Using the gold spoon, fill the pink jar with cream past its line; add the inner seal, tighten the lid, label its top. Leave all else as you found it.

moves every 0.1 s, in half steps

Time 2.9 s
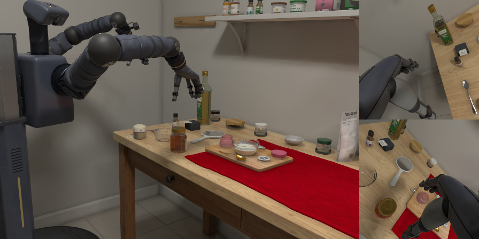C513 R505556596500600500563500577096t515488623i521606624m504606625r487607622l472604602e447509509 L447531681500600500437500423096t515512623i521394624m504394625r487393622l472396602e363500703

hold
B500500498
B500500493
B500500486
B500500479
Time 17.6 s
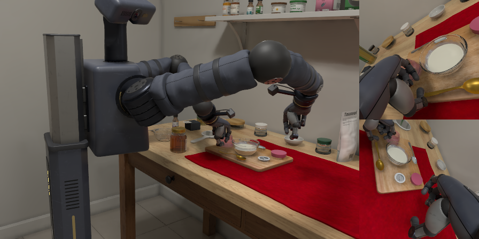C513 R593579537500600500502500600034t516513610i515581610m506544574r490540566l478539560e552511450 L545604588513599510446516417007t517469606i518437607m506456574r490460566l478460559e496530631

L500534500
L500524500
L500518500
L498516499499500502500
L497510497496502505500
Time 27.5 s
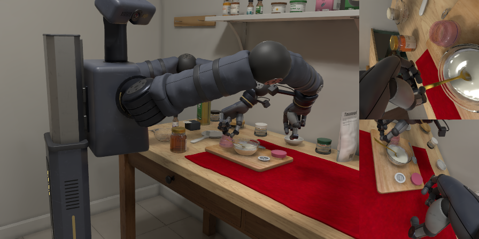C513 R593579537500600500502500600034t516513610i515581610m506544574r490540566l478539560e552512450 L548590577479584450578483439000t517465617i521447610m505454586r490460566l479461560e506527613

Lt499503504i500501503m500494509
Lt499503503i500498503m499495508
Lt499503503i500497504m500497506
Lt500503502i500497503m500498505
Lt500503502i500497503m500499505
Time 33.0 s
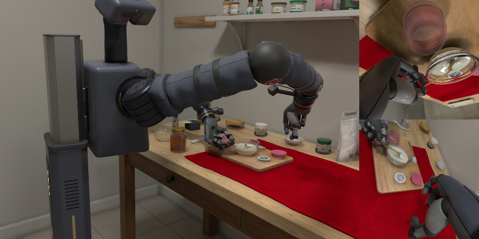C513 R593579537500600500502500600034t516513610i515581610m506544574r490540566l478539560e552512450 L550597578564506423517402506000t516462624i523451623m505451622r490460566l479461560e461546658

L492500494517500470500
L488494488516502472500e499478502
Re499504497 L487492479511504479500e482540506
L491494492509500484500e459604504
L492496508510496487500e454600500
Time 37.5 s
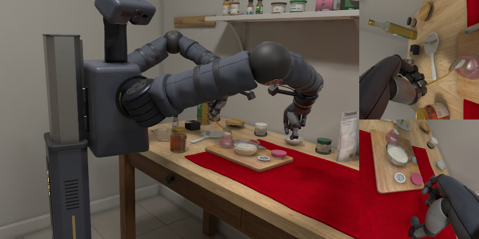C513 R594579537500600500502500600034t516513610i515581610m506544574r490540566l478539560e552512450 L533578607454588513481505402000t516462624i523451623m505451622r490460566l479461560e493504622

hold
hold
hold
hold
hold
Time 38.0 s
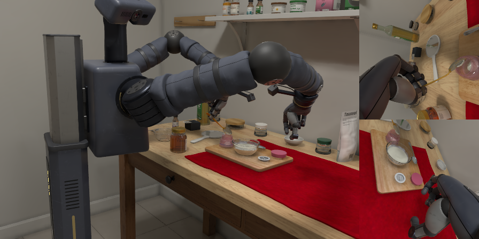C513 R593579537500600500502500600034t516513610i515581610m506544574r490540566l478539560e552512450 L533578607454587516479507402000t516462624i523451623m505451622r490460566l479461560e493504621

hold
hold
hold
L497500501493494497500
L495502502485484494500
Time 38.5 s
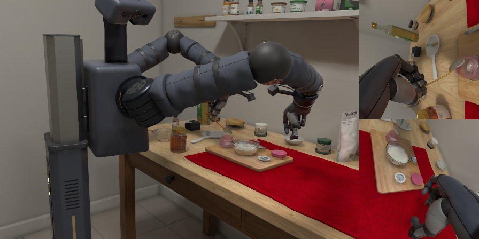C513 R594579537500600500502500600034t516513610i515581610m506544574r490540566l478539560e552512450 L533578607455588513481505402000t516462624i523451623m505451622r490460566l479461560e493504622

L489504506472472488500e471496538
L485504509460460483500e452488551
L481504509450452481500e437500571
L480508507444446478500
L483508499442444478500e424546592
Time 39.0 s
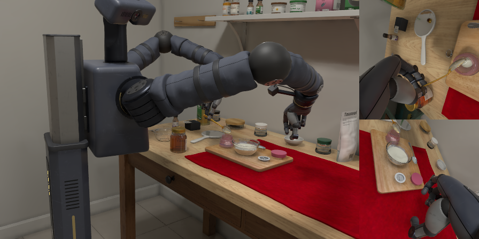C513 R593579537500600500502500600034t516513610i515581610m506544574r490540566l478539560e552512450 L530579606474589464516467407000t516462624i523451623m505451622r490460566l479461560e479506638

L489508491442444478500
L502510470441444481500
L515510450442446484500
L524510438441446486500
L528510434441446486500
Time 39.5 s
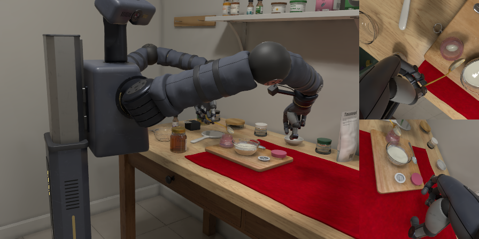C513 R593579537500600500502500600034t516513610i515581610m506544574r490540566l478539560e552512450 L532581597515561422543425449000t516462624i523451623m505451622r490460566l479461560e463521655

L529512432438446487500e467560527
L532516431440448488500e474560521
L535530439444454494500e487566514
L533544449452462499500
L525550467469476502500
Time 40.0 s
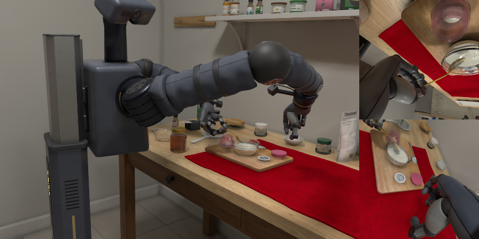C513 R593578537500600500503500600034t516513610i515581610m506544574r490540566l478539560e552512450 L543584580558514420545412517000t516462624i523451623m505451622r490460566l479461560e459538659

L513546484485490500500
L510540498499498491500
L511534505508500482500
L515528506511502479500
L516520509511500479500
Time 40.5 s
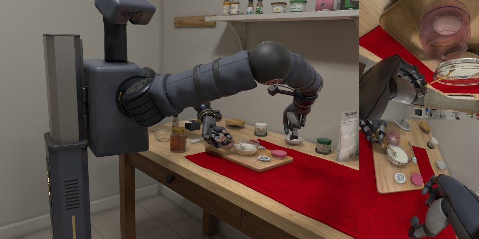C513 R593579537500600500502500600034t516513610i515581610m506544574r490540566l478539560e552512450 L548595578564503423534409525000t516462624i523451623m505450622r490460566l479461560e460546659

L512516507513500475500
L506512502514500471500
L498506499517500470500
L494502498518500468500
L492498494517500466500
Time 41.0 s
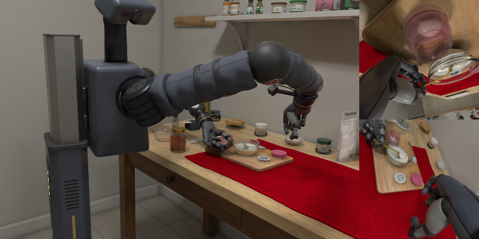C513 R593579537500600500502500600034t516513610i515581610m506544574r490540566l478539560e552512450 L549598578564496423508401512000t516462624i523451623m505451622r490460566l479461560e458546659

L485494494516502468500
L476490510514510473500
L470490531510518481500
L460492553507526490500
L454490567503532499500
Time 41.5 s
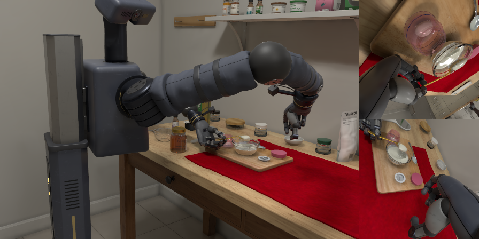C513 R593579537500600500502500600034t516513610i515581610m506544574r490540566l478539560e552512450 L542596584553492415488401501000t516462624i523451623m505451622r490460566l479461560e447551662

L451488570504530506500
L453488569509524510500
L453490569512520512500
L457490566514518513500e474474504
L468484554524520519500e498464504
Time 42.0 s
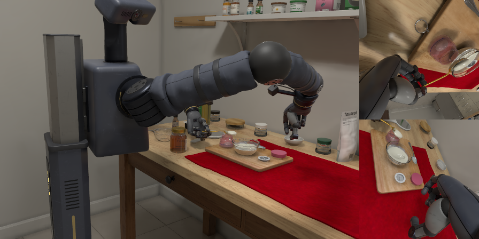C513 R593579537500600500502500600034t516513610i515581610m506544574r490540566l478539560e552512450 L528593602533503406496400495000t516462624i523451623m505451622r490460566l479461560e434549664

L484476539537520525500e532456501
L500470520548520529500e557450498
L509468508554520532500e578442490
L514466504558520531500e596434480
L517466501559522530500
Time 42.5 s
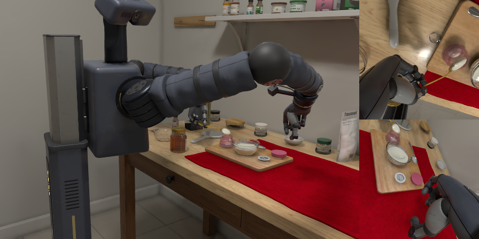C513 R593579537500600500503501600034t516513610i515581610m506544574r490540566l478539560e552512450 L526588609508549413517413453000t516462624i523451623m505451622r490460566l479461560e449536662

L519468495560524528500
L518474493559526525500e601424445
L520476493559530521500
L518476493558534518500
L518480488556536517500e580442423
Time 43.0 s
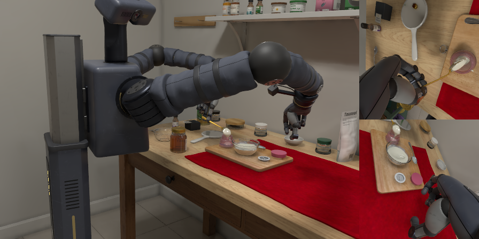C513 R593579537500600500502500600034t516513610i515581610m506544574r490540566l478539560e552512450 L529582609475584453513455412000t516462624i523451623m505451622r490460566l479461560e475518648

L519482486554538516500e572424407
L517484486552536516500e565428399
L515486485549532512500e555456411
L510492487537524509500e540480437
L505496493524516506500
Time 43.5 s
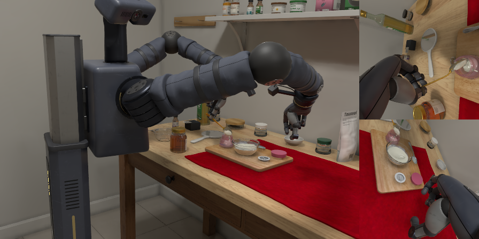C513 R594579537500600500503500600034t516513610i515581610m506544574r490540566l478539560e552512450 L533578607456590504487498401000t516462624i523451623m505451622r490460566l479461560e491505625

L503498497512508503500
hold
L500500500
hold
hold
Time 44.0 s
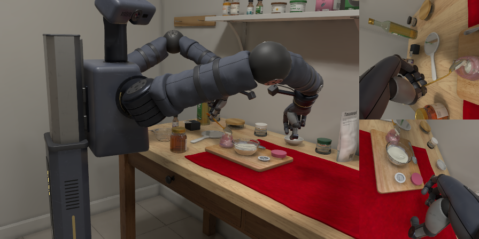C513 R593579537500600500502500600034t516513610i515581610m506544574r490540566l478539560e552512450 L533578607455589510484503401000t516462624i523451623m505451622r490460566l479461560e492504622

hold
hold
hold
hold
hold
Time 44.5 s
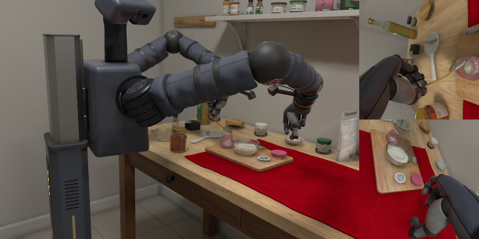C513 R593579537500600500502500600034t516513610i515581610m506544574r490540566l478539560e552512450 L533578607455589510484503401000t516462624i523451623m505451622r490460566l479461560e492504622

hold
hold
L497500501493494497500
L492500503485486494500
L487502505472472488500
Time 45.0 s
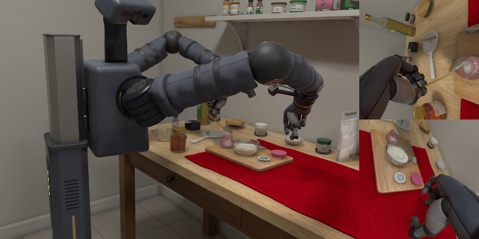C513 R594579537500600500502500600034t516513610i515581610m506544574r490540566l478539560e552512450 L533578607457590503489498401000t516462624i523451623m505451622r490460566l479461560e491504625

L482504506459460485500
L480508507450452481500
L480510502446446479500e426526582
L483508493444444478500
L490508483444444478500
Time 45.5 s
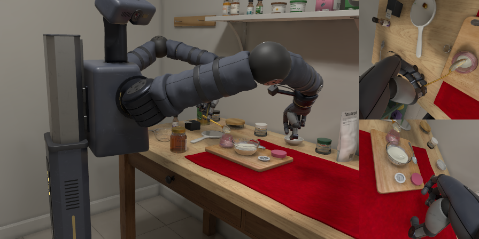C513 R593579537500600500502500600034t516513610i515581610m506544574r490540566l478539560e552512450 L529580605485584448527453416000t516462624i523451623m505451622r490460566l479461560e474511645

L504510465442446482500
L517510449442446484500
L527510437441446486500
L531510433439446485500e464554528
L533512432438446487500
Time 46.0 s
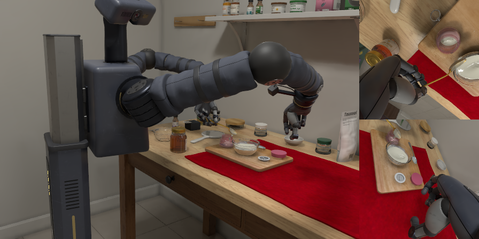C513 R594579537500600500502500600034t516513610i515581610m506544574r490540566l478539560e552512450 L536581590532543416547415474000t516462624i523451623m505451622r490460566l479461560e461526657

L533518433441448490500
L533534442448456495500
L530548454457468499500
L520550474473482502500
L511544489490492498500
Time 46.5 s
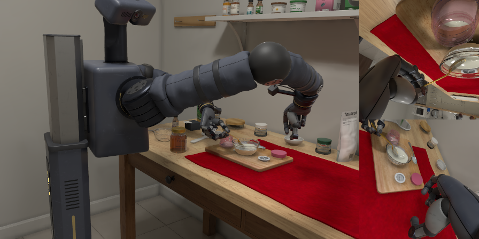C513 R594579537500600500503500600034t516513610i515581610m506544574r490540566l478539560e552512450 L545589577563507423544415528000t516462624i523451623m505451622r490460566l479461560e459543659

L509538499502498490500
L513532505508500482500
L516526509511502479500
L518520510511502479500
L513514505513500475500e500500500
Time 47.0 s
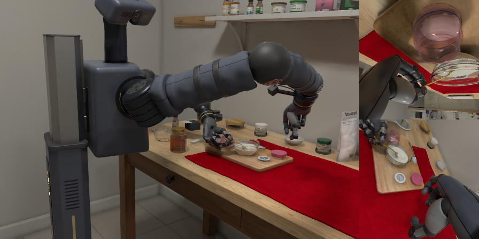C513 R593579537500600500502500600034t516513610i515581610m506544574r490540566l478539560e552512450 L549596579564501423530407523000t516462624i523451623m505450622r490460566l479461560e460548659

L504510502515500469500
L496506498518500468500
L493502497518500468500
L489498495517498466500
L484494496516500468500
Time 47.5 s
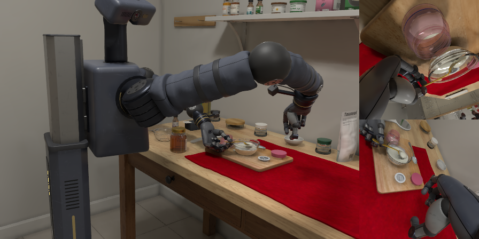C513 R593579537500600500502500600034t516513610i515581610m506544574r490540566l478539560e552512450 L549598578564494423500400508000t516462624i523451623m505451622r490460566l479461560e458545659

L476490511513512475500
L468490534510522482500
L458492558505528493500
L454488567504532502500
L451488568506528507500
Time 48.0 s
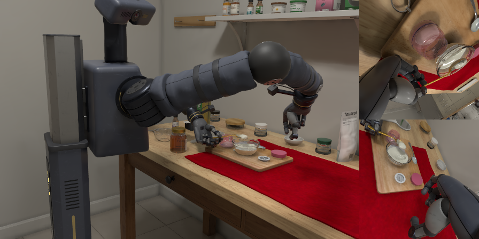C513 R593578537500600500502500600034t516513610i515581610m506544574r490540566l478539560e552512450 L538595588547493412489401502000t516462624i523451623m505451622r490460566l479461560e442553662

L452488567509522510500
L452490567511520511500
L456490564514520513500e474474504
L469484552524520519500e503460503
L487476536539520525500e530454502
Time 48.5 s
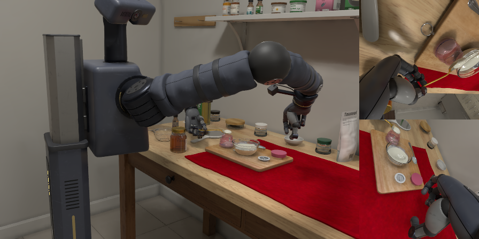C513 R593578537500600500502500600034t516513610i515581610m506544574r490540566l478539560e552512450 L526593604531507405498400492000t516462624i523451623m505451622r490460566l479461560e434547664

L501470518550520530500
L509466508554520532500
L514466502557520531500
L518466499559520530500
L519470495560524528500e605428458
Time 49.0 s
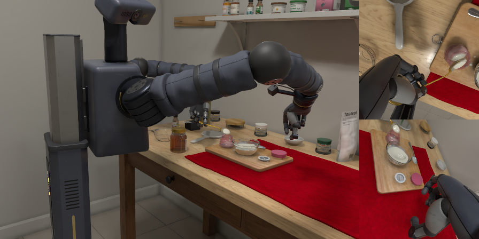C513 R593579537500600499502501600034t516513610i515581610m506544574r490540566l478539560e552512450 L526587608505554416518417447000t516462624i523451623m505451622r490460566l479461560e454533660

L520472493559528525500e601422445
L520476493559532521500e594430438
L518478493556534517500e585440434
L518480488554534516500e578428420
L517482486555536515500e571418404
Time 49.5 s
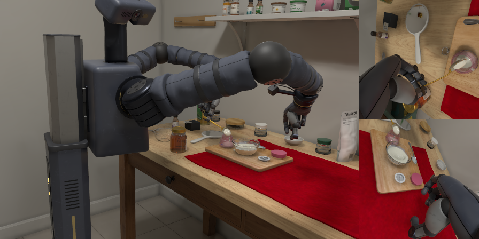C513 R593579537500600499502501600034t516513610i515581610m506544574r490540566l478539560e552512450 L530581608469588464508464407000t516462624i523451623m505451622r490460566l479461560e479514643

L515484485553536514500e564434401
L515486485548532514500e555446402
L511492489537524511500e540464421
L508496492524514506500
L502498496512506503500
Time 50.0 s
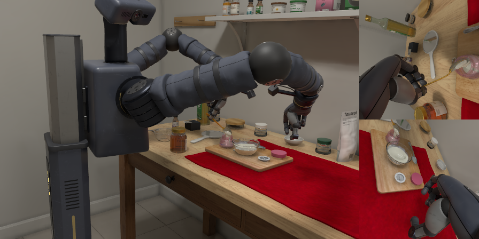C513 R594579537500600500502500600034t516513610i515581610m506544574r490540566l478539560e552512450 L533578607455589508485502401000t516462624i523451623m505451622r490460566l479461560e492502621

hold
hold
L500500500
hold
hold
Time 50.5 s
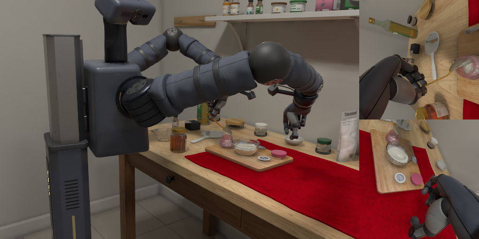C513 R593579537500600500502500600034t516513610i515581610m506544574r490540566l478539560e552512450 L533578607455589510484503401000t516462624i523451623m505451622r490460566l479461560e492502620

hold
hold
hold
hold
hold
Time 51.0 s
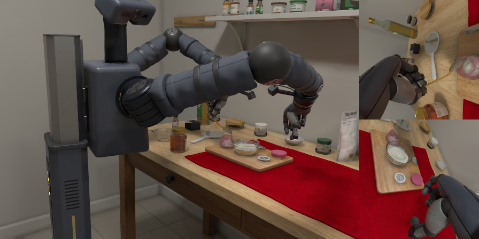C513 R593579537500600500502500600034t516513610i515581610m506544574r490540566l478539560e552512450 L533578607455589510484503401000t516462624i523451623m505451622r490460566l479461560e492502620

hold
hold
hold
hold
hold
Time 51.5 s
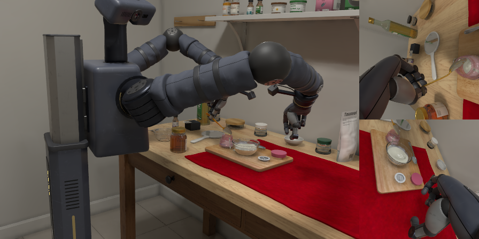C513 R593579537500600500502500600034t516513610i515581610m506544574r490540566l478539560e552512450 L533578607455589510484503401000t516462624i523451623m505451622r490460566l479461560e492502620

hold
hold
hold
hold
L497500501493494497500
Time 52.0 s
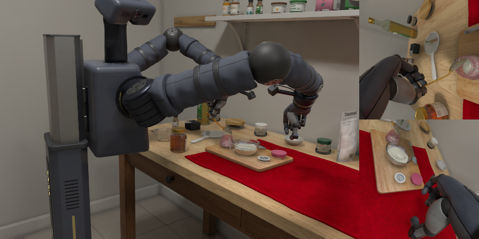C513 R593579537500600500502500600034t516513610i515581610m506544574r490540566l478539560e552512450 L533578607455589510484503401000t516462624i523451623m505451622r490460566l479461560e492502620

L494502504485486494500
L488504508472474488500
L483504508460460483500
L480506507450452479500
L480508502446448479500
